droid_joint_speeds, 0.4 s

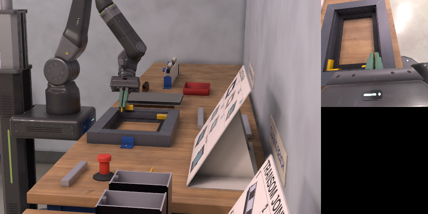R joints 7 26 116 121 -50 127, 348 -149 66, 1 -67 -75, -100 -1 0, 4. Torso joints 413. Base. Camera 731 -1943 495, -13 96 -23, 99 13 1

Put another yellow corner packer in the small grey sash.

[-0.04, 0.22, 0.01, -0.16, 0.09, 0.29, 1.00, 0.000, 0.000, 0.000, 0.000]
